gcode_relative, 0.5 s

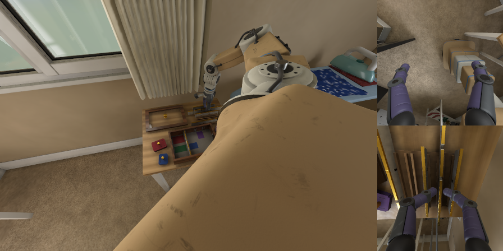R 272 -624 49, 5 -5 -100, 70 -71 7, 12, tips 0 -15 145, 0 14 146. L 330 290 320, 0 0 -100, 0 -100 0, 126, tips 0 75 146, 0 -74 147. Base. Head -58 54. Camera 56 -64 655, 31 -50 -81, -85 -53 0

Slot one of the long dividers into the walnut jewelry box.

T1 G91 G1 X0.3 Y-0.3 Z-6.6 A0.0 B0.0 C0.0 S0.0
T1 M100 (thumb) 0.0 6.0 1.0
T1 M100 (index) 0.0 -7.1 0.1
